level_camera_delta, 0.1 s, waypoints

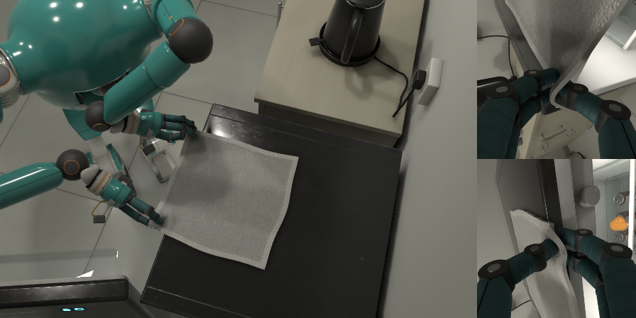R -200 1128 384, 78 49 -40, -43 87 23, 0, tips 0 -6 142, 12 7 145, -12 5 144. L -130 1119 619, 86 50 9, -50 86 -5, 0, tips 0 8 146, 12 -5 147, -12 -5 147. Camera 1984, 0 90 44, 100 0 0

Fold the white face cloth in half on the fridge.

R488446484502502505500t500522486i500481490m500481490 L492468474507510516501t500467478i500526484m500527484
